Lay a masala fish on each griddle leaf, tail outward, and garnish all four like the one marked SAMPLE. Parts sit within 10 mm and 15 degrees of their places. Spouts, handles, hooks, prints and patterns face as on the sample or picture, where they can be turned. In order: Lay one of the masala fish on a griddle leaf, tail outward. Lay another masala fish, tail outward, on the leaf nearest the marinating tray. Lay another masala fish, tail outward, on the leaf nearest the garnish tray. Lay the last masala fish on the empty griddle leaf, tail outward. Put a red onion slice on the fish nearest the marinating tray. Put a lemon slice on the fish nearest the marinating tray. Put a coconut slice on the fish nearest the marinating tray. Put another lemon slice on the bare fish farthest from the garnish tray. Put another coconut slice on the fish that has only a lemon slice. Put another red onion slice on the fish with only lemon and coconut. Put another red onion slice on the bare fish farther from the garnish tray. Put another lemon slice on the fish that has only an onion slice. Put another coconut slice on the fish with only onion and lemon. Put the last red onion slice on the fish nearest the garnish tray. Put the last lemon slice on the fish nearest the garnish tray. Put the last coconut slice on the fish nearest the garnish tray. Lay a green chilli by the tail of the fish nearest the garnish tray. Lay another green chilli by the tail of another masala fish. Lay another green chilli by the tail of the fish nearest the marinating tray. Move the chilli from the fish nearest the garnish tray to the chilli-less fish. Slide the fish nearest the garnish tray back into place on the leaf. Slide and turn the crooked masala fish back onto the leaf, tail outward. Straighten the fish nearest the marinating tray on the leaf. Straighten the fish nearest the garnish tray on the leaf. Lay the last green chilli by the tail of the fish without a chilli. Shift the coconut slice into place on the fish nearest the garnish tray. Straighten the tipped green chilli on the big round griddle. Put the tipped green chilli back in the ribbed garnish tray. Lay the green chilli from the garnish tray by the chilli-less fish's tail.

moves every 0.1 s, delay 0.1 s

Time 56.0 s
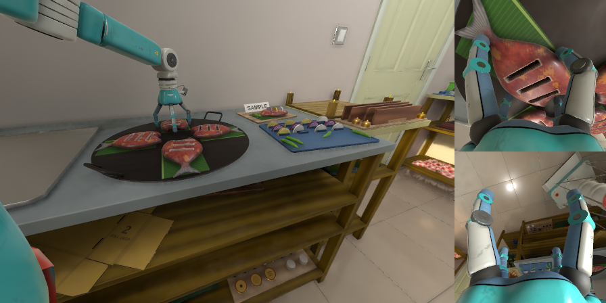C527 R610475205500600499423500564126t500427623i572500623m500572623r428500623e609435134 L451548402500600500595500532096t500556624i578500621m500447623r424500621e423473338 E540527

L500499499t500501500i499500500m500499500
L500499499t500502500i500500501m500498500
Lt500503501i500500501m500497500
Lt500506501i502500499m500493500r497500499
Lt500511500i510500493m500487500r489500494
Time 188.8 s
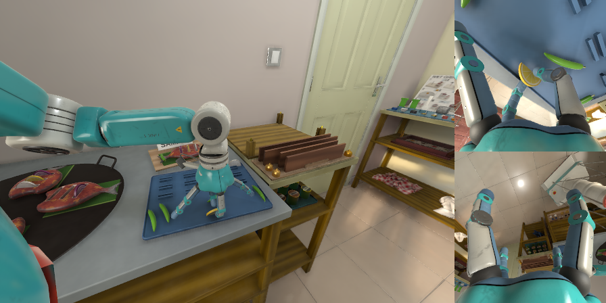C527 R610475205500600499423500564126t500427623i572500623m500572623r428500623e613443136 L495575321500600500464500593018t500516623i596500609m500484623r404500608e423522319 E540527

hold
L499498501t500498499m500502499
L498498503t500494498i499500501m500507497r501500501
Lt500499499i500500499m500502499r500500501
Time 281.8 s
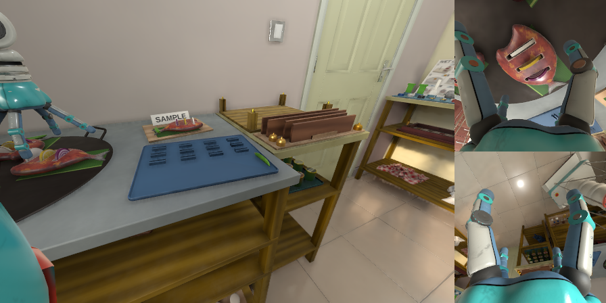C527 R610475205500600499423500564126t500427623i572500623m500572623r428500623e617449139 L396537335500600500461500592123t500569623i596500608m500432623r404500608e364492272 E540527

hold
hold
hold
L509496500500503500500t500498500m500501500
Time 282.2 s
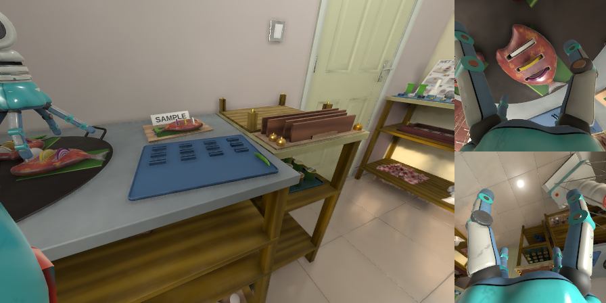C527 R610475205500600499423500564126t500427623i572500623m500572623r428500623e617449139 L396537335500600500461500592123t500569623i596500609m500432623r404500608e364492272 E540527

L521493500500506500500t500490500m500510500
L534494501500510500500t500488500m500512500
L544497502500515499500t500490500m500511500
L549498502500517499500t500494500m500511500
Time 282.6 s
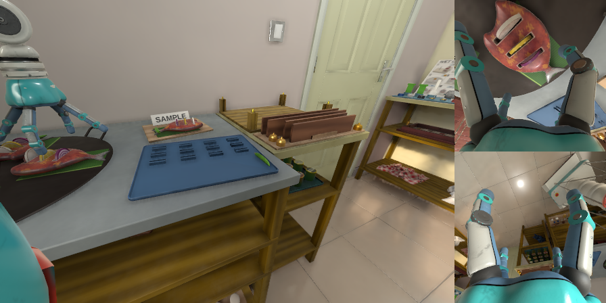C527 R610475205500600499423500564126t500427623i572500623m500572623r428500623e617449139 L407535335500600500473500596104t500559624i596500609m500442623r404500608e364491277 E540527

L552498502501518500500t500495500m500511500
L554499502501519500500t500495500m500511500
L554499502500519499500t500494500m500511500
L554498502500518499500t500493500m500512500
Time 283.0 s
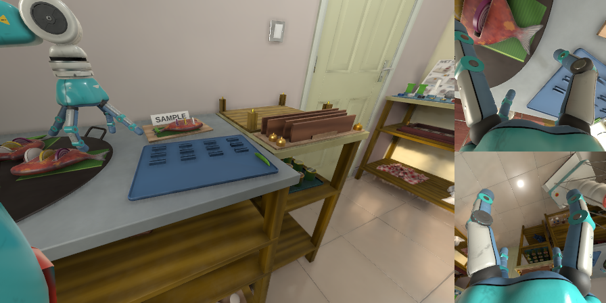C527 R610475205500600499423500564126t500427623i572500623m500572623r428500623e617449139 L431535336500600500501500600086t500552624i596500609m500453623r404500608e370488293 E540527

L553498501500518500500t500492500m500512500
L548498501500517500500t500492500m500512500e531483541
L543498502500515499500t500493500m500512500e529496533
L544499502500515499500t500489500m500513500e535516531
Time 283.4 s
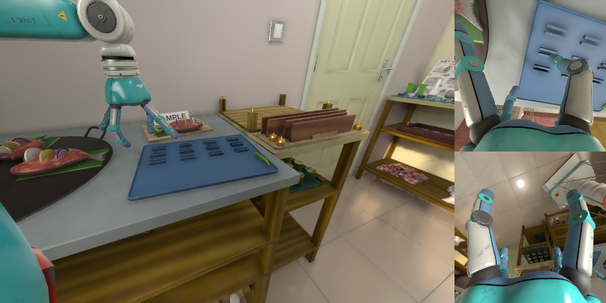C527 R610475205500600499423500564126t500427623i572500623m500572623r428500623e617449139 L455534337500600500530500595061t500542624i596500609m500468623r404500608e386480316 E540527

L550499501500517499500t500488500m500513500e544531531
L554499501500518499500t500487499m500506499
L554498501500519499500t500486499m500506499e553519527
L554498502500519500500t500489499m500502499e552507525
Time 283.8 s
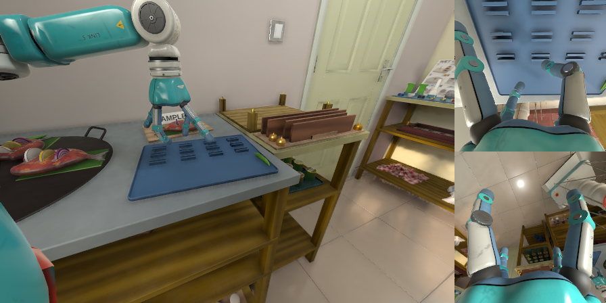C527 R610475205500600499423500564126t500427623i572500623m500572623r428500623e617449139 L478535337500600500555500584036t500528623i596500609m500479623r404500608e407492329 E540527

L553498502500518500500t500498499i499500501m500507498r501500501e551499522
L553498501500518499500t500498500i500500499m500502500r501500500e551502516
L553498501500518499500t500499500m500501500e551499513
L553498501500518499500t500494498i499500501m500504498r501500501e551494510
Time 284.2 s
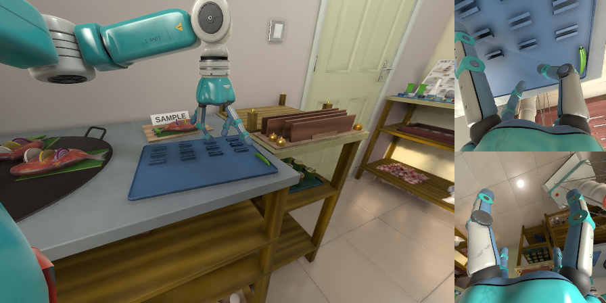C527 R610475205500600499423500564126t500427623i572500623m500572623r428500623e617449139 L502535338500600499576501565027t500522623i595500610m500482622r406500610e430492337 E540527

L553498501501519499500t500496501i502500498m500499501r498500498
L549502501501518499500t500498499i502500498m500503499
L541510501500516500500t500500501m500498501
L528514501500512500500t500499499m500503499
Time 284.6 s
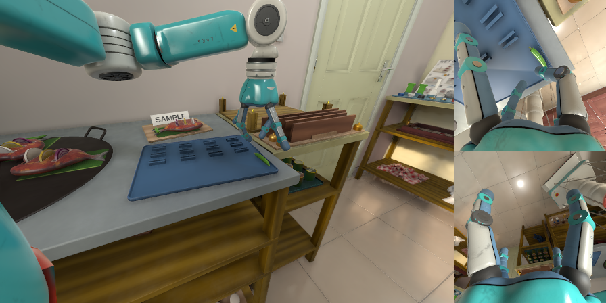C527 R610475205500600499423500564126t500427623i572500623m500572623r428500623e617449139 L521536339500600500589500545022t500519622i594500611m500484622r406500611e447491338 E540527

L512514500501508499500t500500501i503500497m500498501r498500498
L502510500500504499500
Lt500500501
Lr498500498
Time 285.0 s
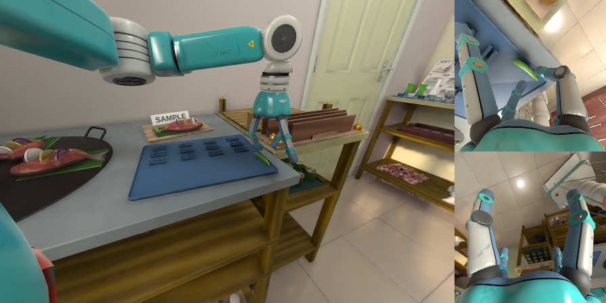C527 R610475205500600499423500564126t500427623i572500623m500572623r428500623e617449139 L527542339500600500594500535023t500519623i593500611m500483623r407500612e454493337 E540527

hold
hold
Lr498500498
L499500499r496500496
L494505499501501500500
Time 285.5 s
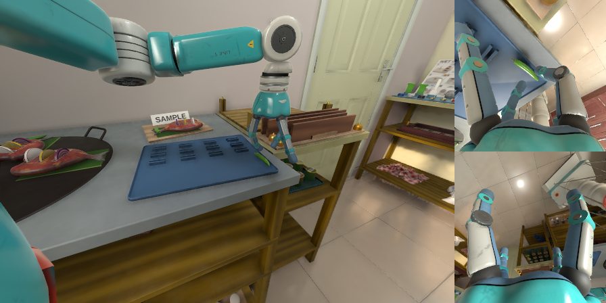C527 R610475205500600499423500564126t500427623i572500623m500572623r428500623e617449139 L526542339500600500594500535023t500519623i593500611m500482623r408500613e454494337 E540527

L489511499501502500500
L491513499
L496511499
L499507499
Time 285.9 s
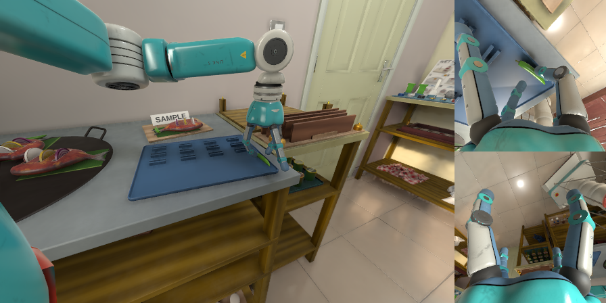C527 R610475205500600499423500564126t500427623i572500623m500572623r428500623e617449139 L523547339500600500594500533023t500519623i593500611m500482623r408500612e451496336 E540527

L498503499
L496500498
L494498497
L493498497
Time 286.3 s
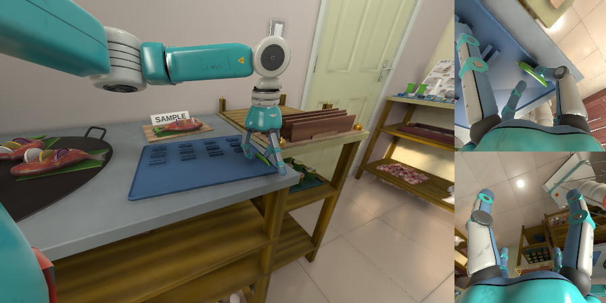C527 R610475205500600499423500564126t500427623i572500623m500572623r428500623e617449139 L522548338500600500594500533023t500519623i593500611m500482623r408500612e450497336 E540527

L493499498
hold
L501499500
L502501500
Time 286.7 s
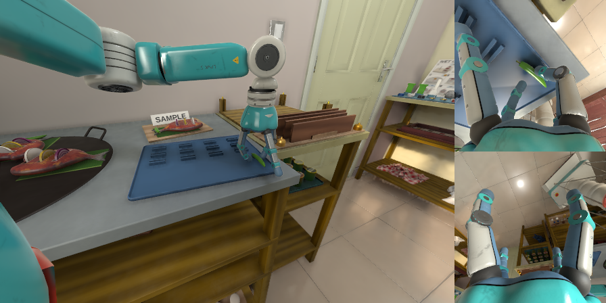C527 R610475205500600499423500564126t500427623i572500623m500572623r428500623e617449139 L520548338500600500594500533023t500519623i593500611m500482623r408500612e447497336 E540527

L501503500
hold
hold
hold
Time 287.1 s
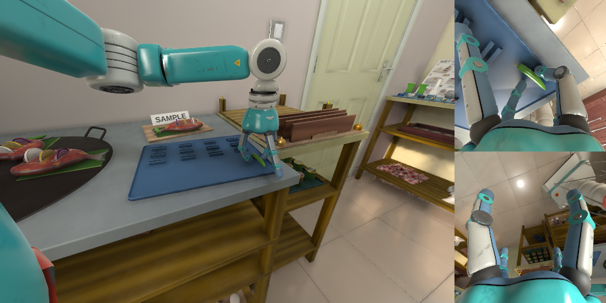C527 R610475205500600499423500564126t500427623i572500623m500572623r428500623e617449139 L521550338500600500594500533023t500519623i593500611m500482623r408500612e448497336 E540527

L500499500t500495500i503500497m500504500
hold
L501499500t500495500m500504500
L502499500t500495500m500505500
Lt500495500m500505500
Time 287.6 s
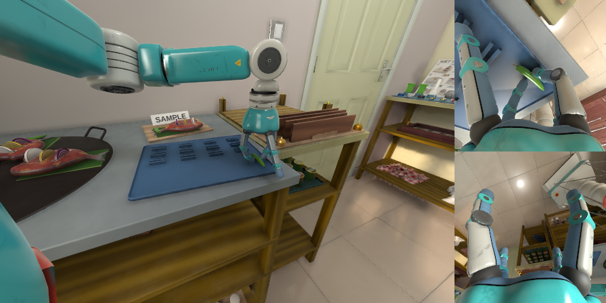C527 R610475205500600499423500564126t500427623i572500623m500572623r428500623e617449139 L521550338500600500594500533015t500513623i593500611m500486623r408500612e448497336 E540527

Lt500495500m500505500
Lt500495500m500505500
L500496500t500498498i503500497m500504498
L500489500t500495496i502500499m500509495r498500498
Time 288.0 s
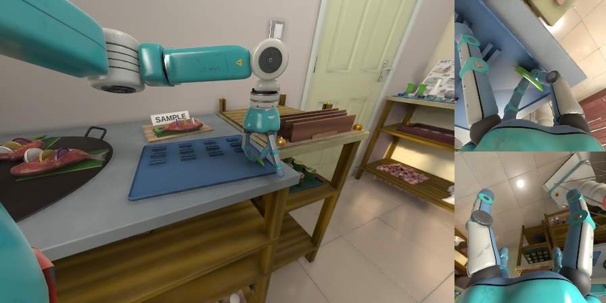C527 R610475205500600499423500564126t500427623i572500623m500572623r428500623e617449139 L522549338500600500594500533008t500509624i593500612m500489624r408500612e449497336 E540527

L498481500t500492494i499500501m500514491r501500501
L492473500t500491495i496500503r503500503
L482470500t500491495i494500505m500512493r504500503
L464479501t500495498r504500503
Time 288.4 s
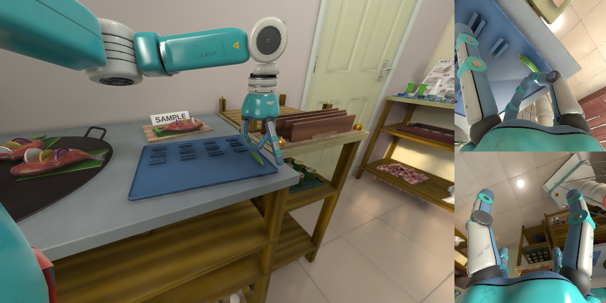C527 R610475205500600499423500564126t500427623i572500623m500572623r428500623e617449139 L519541339500600501594499533000t500505621i591500613m500496619r410500614e448493337 E540527

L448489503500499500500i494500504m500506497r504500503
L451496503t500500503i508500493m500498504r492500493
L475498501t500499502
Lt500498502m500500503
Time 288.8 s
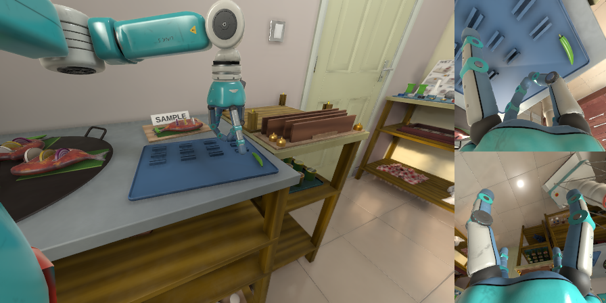C527 R610475205500600499423500564126t500427623i572500623m500572623r428500623e618449139 L501537340501600501594499534000t500506623i589500614m500494622r411500615e430488338 E540527

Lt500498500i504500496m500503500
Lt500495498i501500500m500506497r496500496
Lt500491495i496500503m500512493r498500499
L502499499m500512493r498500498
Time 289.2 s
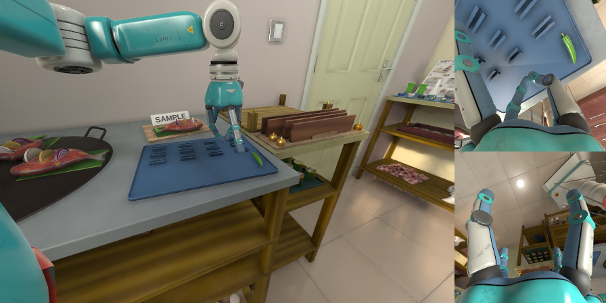C527 R610475205500600499423500564126t500427623i572500623m500572623r428500623e617449139 L501537340500600500594500534000t500504624i595500609m500495623r408500612e428488337 E540527

L510500499t500498497i498500502m500505496
L519502499t500508499i502500499m500494499r497500497
L528504498t500514500i503500497m500487500r497500497
L534505497500503500500m500488501
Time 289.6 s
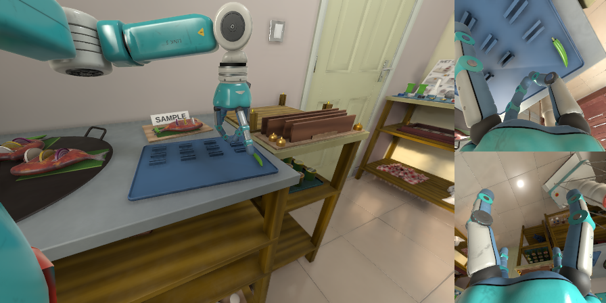C527 R610475205500600499423500564126t500427623i572500623m500572623r428500623e617449139 L507538340500600500594500534000t500507622i595500610m500494622r406500610e433489338 E540527

L535509498500510500500
L530512498500514500500i503500497
L518513498500511500500i503500497
L507510499500507500500
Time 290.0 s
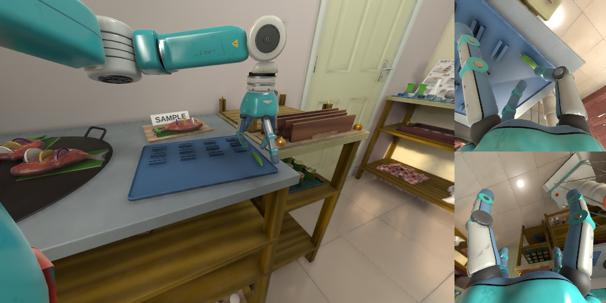C527 R610475205500600499423500564126t500427623i572500623m500572623r428500623e617449139 L521543338500600500598500519022t500518623i593500611m500483623r404500608e449493337 E540527

L502505500i503500497
hold
hold
L500503495
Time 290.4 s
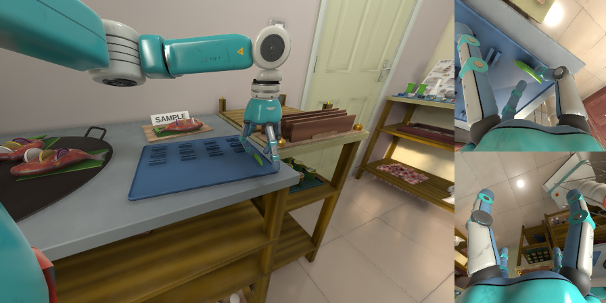C527 R610475205500600499423500564126t500427623i572500623m500572623r428500623e617449139 L522545339500600500599500516022t500518623i593500611m500483623r404500608e449494337 E540527

L501508491
L501510493500499500500
L500509497
L499505500
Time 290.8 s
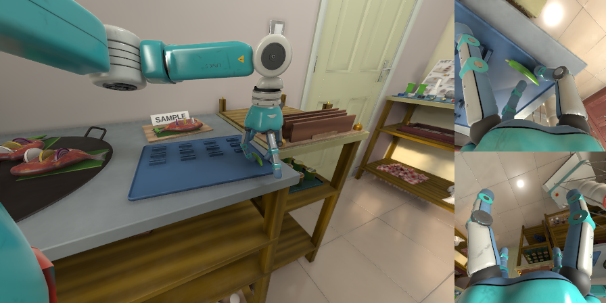C527 R610475205500600499423500564126t500427623i572500623m500572623r428500623e617449139 L522549336500600500599500517022t500518623i593500611m500483623r404500608e450496337 E540527

hold
hold
hold
hold
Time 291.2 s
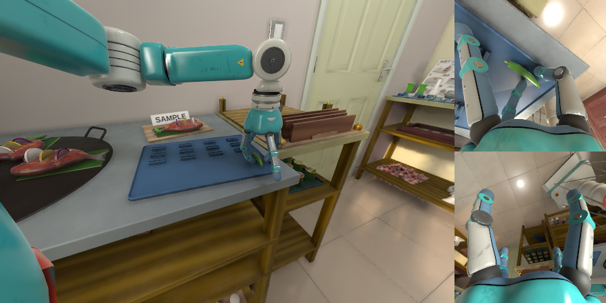C527 R610475205500600499423500564126t500427623i572500623m500572623r428500623e617449139 L522550336500600500599500517022t500518623i593500611m500483623r404500608e450496336 E540527

hold
hold
hold
hold
